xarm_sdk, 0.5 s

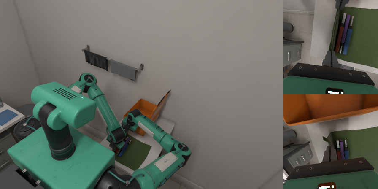R 558 41 83, 0 26 -96, 1 -96 -26, 2. L 408 39 86, 19 27 -94, 1 -96 -27, 3. Base. Camera -138 -368 1063, 72 33 -61, 49 -87 10
right.set_servo_cartesian([558.1, 40.7, 82.8, -164.8, -0.3, 0.7])
right.set_gripper_position(15)
left.set_servo_cartesian([408.0, 38.8, 86.0, -164.0, -10.9, -2.6])
left.set_gripper_position(22)
base.move(0.0, 0.0, 0.0)

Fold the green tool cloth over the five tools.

right.set_servo_cartesian([558.8, 11.7, 82.6, -157.5, -0.4, 0.7])
right.set_gripper_position(0)
left.set_servo_cartesian([408.3, 9.6, 85.5, -156.6, -10.5, -4.2])
left.set_gripper_position(20)
base.move(0.0, -0.1, 0.0)
